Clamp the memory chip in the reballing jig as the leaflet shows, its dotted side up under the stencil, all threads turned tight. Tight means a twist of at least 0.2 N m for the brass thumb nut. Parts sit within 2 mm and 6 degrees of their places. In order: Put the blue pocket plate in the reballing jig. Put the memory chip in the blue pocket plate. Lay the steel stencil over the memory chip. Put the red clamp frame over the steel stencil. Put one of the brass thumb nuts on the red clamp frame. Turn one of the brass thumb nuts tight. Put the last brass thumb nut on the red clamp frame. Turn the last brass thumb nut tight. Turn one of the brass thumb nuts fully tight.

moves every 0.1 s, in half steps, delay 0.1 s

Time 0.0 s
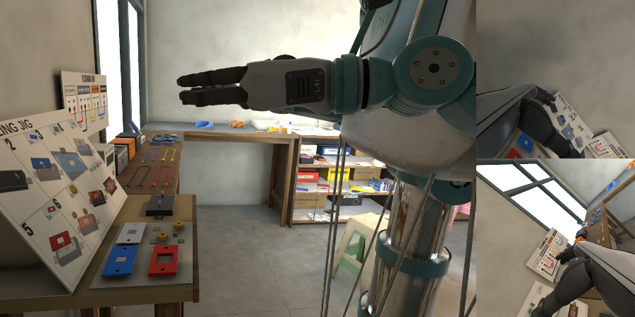C514 R472503442407496463463513592096t515488623i521606624m504606625e594508456 L493496342438501579577479561096t515512623i521394624m504394625e607508294

hold
R500504500e498502506 L500506500e504506510
R500518500e497512514 L500518500e509518528
R500534500e495526518 L500532500e514534537
R500548500e495536516 L500546500e514542539
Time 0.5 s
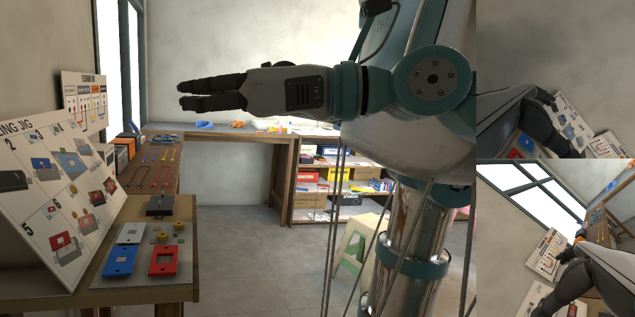C514 R472505442407496463463513592096t515488623i521606624m504606625e593509457 L493499342438501579577479561096t515512623i521394624m504394625e608510297

R500556500e496540510 L500556500e513542535
R500550500e496540508 L500552500e509542528
R500544500e496540508 L500544500e505542522
R500542500e496540508 L500540500e503542518
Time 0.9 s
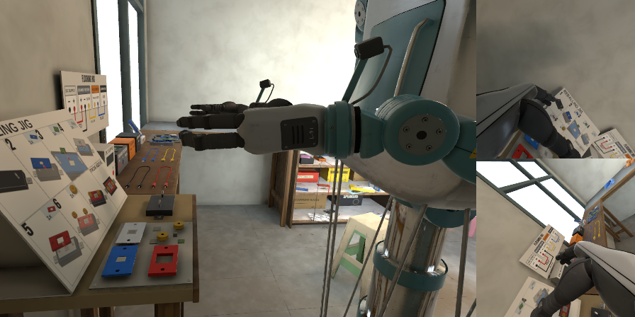C514 R472516442407496463463512592096t515488623i521606624m504606625e592517459 L493510342438501579577479561096t515512623i521394624m504394625e610518304

R500544500e496540508 L500542500e505540520
R500542500e496540508 L500544500e505540520
R500536500e496538510 L500538500e503540522
R500526500e494534512 L500526500e501536526
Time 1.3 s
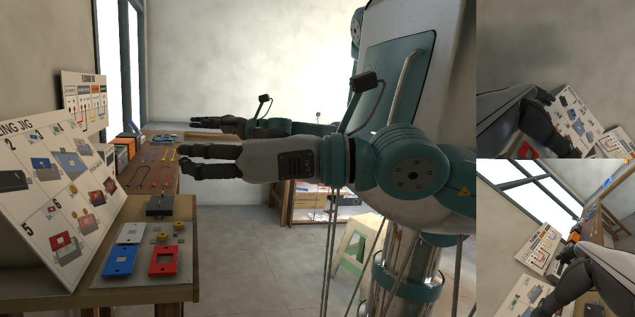C514 R472525442407496463463513592096t515488623i521606624m504606625e592526461 L493519342438501579577479561096t515512623i521394624m504394625e611527308

Re496518510 Le501520522
hold
R500498500
hold
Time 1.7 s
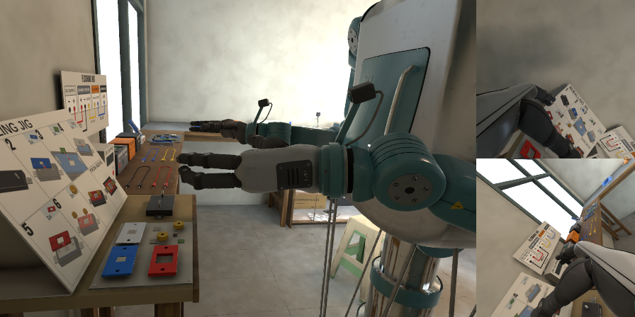C514 R472527442407496463463513592096t515488623i521606624m504606625e591530463 L493521342438501579577479561096t515512623i521394624m504394625e611532312

hold
hold
R498500498502494504500t500506501i500494501m500494500
R496500494504484510500t500511501i500489501m500488500
R492502488509470518500t500511501i500488501m500488500
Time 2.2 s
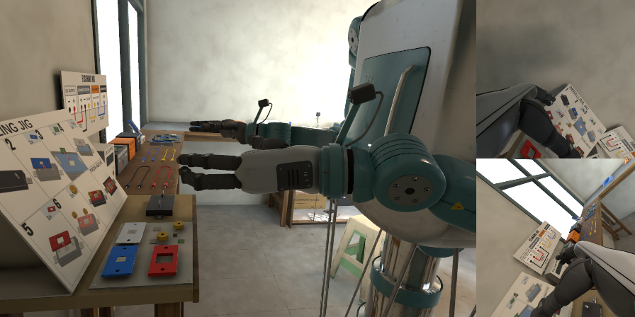C514 R471527442408496462462512592096t515489623i521604625m504605625e591530463 L493521342438501579577479561096t515512623i521394624m504394625e611532312

R487506481513460521500t500512500i500488500m500488500e493490520
R483512469517450519500t500512500i500489500m500488500e464474553
R478516459521444517500t500508500i500495500m500493500e426448595
R474518451525440513500t500513500i500493500m500495500e394428606
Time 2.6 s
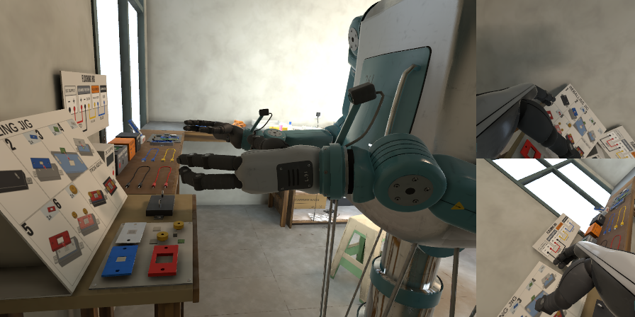C514 R469528437422488438438497578069t515504624i521588626m504589625e588527469 L493521342438501579577479561096t515512623i521394624m504394625e611532312

R472518447528440509500t500503500i500497500m500497500
R472520441534440505500t500507500i500495500m500496500
R471522437538442502500t501520497i500486499m500491499
R469526433544444498500t500502500i500498500m500499500
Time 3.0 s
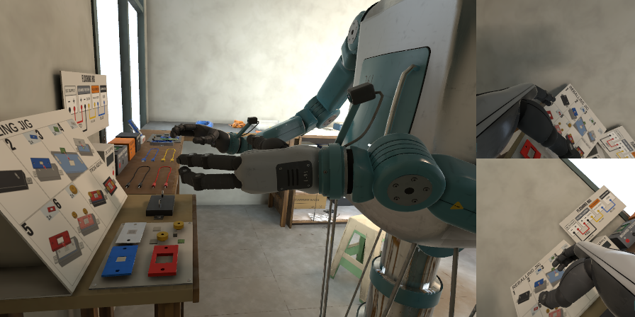C514 R465532424456499410412479543055t515513624i521582626m504584625e565513486 L492521342438501579577479561096t515512623i521394624m504394625e611532312

R467528429548448494500t500494500i500503500m500501500
R467530425554454492500
R469532419558460492500m500501500
R469536415562468493500
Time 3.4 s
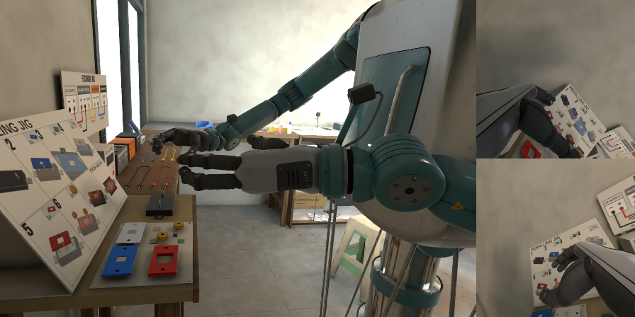C514 R460540410491532406403475500052t515514624i521581626m504582625e542501486 L492521342438501579577479561096t515512623i521394624m504394625e612532312

R468540413566476493500
R470542411568482493500
R472546409570490497500
R474552413570498501500
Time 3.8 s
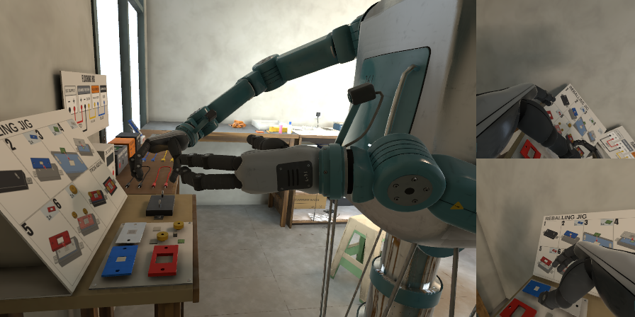C514 R454550392510570429405487473055t515512624i521582626m504582625e519484473 L493521342438501579577479561096t515512623i521394624m504394625e612532312

R475554421566504503500
R477556427562508505500e448438304
R477556431554512510500e479484323
R481560435551514512500e502532352
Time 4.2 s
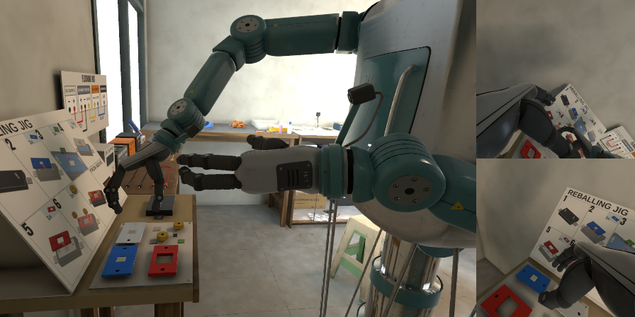C514 R449562377508594468404498471055t515512624i521582626m504582625e502467439 L492521342438501579577479561096t515512623i521394624m504394625e612532312

R492560444542512508500e515558387
R498550456530510507500e521562421
R501534472516508505500e518548455
R504518488508504502500e509526482
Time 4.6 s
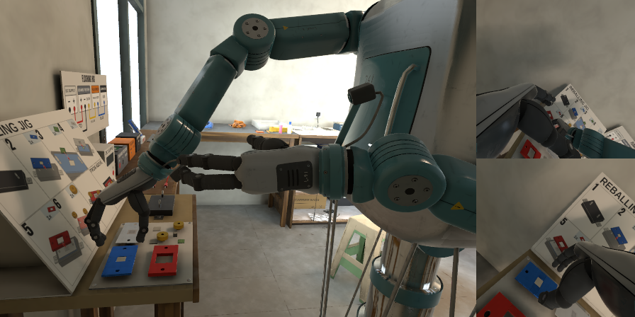C514 R445573367499600496402498479055t515512624i521582626m504582625e504476415 L492521342438501579577479561096t515512623i521394624m504394625e612532312

R502506496502500500500e502508496
hold
hold
hold
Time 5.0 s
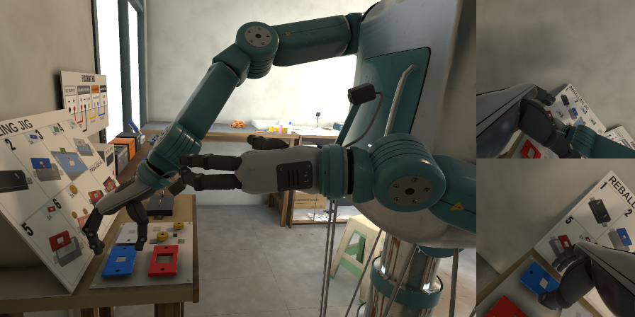C514 R445575365498600500402498480055t515512624i521582626m504582625e505479412 L493521342438501579577479561096t515512623i521394624m504394625e611532312

R504514498
R506526498e508532506
R506528498e508538506
R502524500e508532504
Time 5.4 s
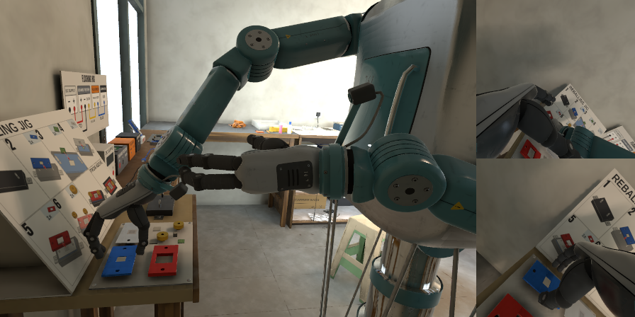C514 R446577365498600500402498480055t515512624i521582626m504582625e506482412 L493521342438501579577479561096t515512623i521394624m504394625e611532312

R500518500e508524502
R498512500e506518502
hold
hold
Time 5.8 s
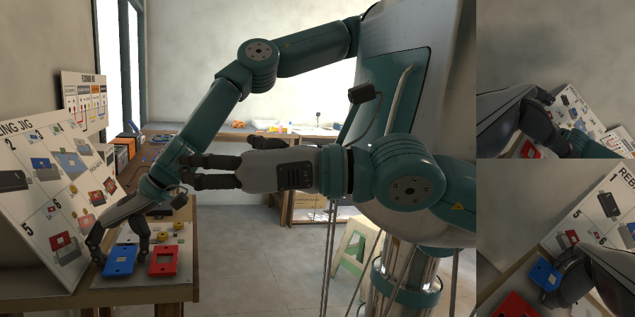C514 R446581365498600500402498480055t515512624i521582626m504582625e507487413 L493521342438501579577479561096t515512623i521394624m504394625e611532312

hold
Rt500504500i500497500m500497500
Rt500506500i500495500m500495500
Ri500495500m500495500
Rt500505500i500495500m500495500
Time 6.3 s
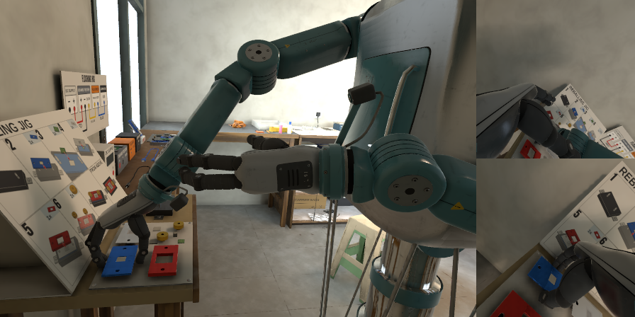C514 R446581365498600500402498480050t515514624i521579626m504580625e507488413 L493521342438501579577479561096t515512623i521394624m504394625e611532312

Rt500501500i500499500m500499500
Rt500506499i500497499
Rt500510499i500495499m500498499
Rt500511499i500494499m500497499
Rt501511499i500493499m500496499
Ri500492499m500495499
